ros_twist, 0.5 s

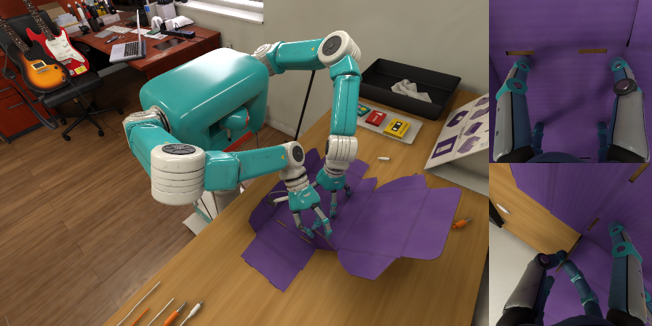R 550 -122 75, 64 -19 -74, 27 96 -2, 0, tips 0 -15 126, 73 0 123, 0 -5 114, -46 0 123. L 500 39 12, 0 0 -100, 70 72 0, 126, tips 0 74 122, 74 0 122, 0 -73 122, -74 0 123. Base. Camera 642 -446 672, -50 47 -73, 73 68 -6

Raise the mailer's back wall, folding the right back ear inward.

right_twist: {linear: {x: -0.035, y: 0.002, z: -0.022}, angular: {x: 0.41, y: 0.25, z: -0.48}}
right_gripper: {position: 0.000}
right_thumb: {thumb_x: 0.000, thumb_y: 0.000, thumb_z: 0.000}
right_index: {index_x: 0.000, index_y: 0.000, index_z: 0.000}
right_middle: {middle_x: 0.000, middle_y: 0.026, middle_z: 0.019}
right_ring: {ring_x: 0.000, ring_y: 0.000, ring_z: 0.000}
left_twist: {linear: {x: 0.000, y: -0.001, z: -0.001}, angular: {x: 0.00, y: 0.00, z: 0.00}}
left_gripper: {position: 0.119}
left_thumb: {thumb_x: 0.000, thumb_y: -0.002, thumb_z: 0.001}
left_index: {index_x: -0.002, index_y: 0.000, index_z: 0.001}
left_middle: {middle_x: 0.000, middle_y: 0.002, middle_z: 0.002}
left_ring: {ring_x: 0.002, ring_y: 0.000, ring_z: 0.002}
cmd_vel: {linear: {x: 0.000, y: 0.000}, angular: {z: 0.000}}
